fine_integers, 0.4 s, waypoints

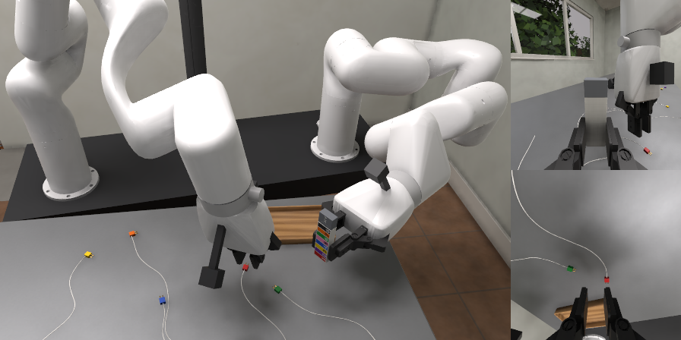R 469 13 875, -13 20 -97, -58 -81 -9, 21. L 511 137 918, 47 -88 0, -88 -47 0, 24. Camera 931 -78 1420, -76 17 -62, 22 98 0
46873,1293,87493,-28367,8869,2747,2138,51094,13715,91823,15570,-9374,15620,2413

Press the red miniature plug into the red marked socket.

45646,530,83249,-30162,8277,563,2138,51085,13706,91835,15581,-9370,15623,0
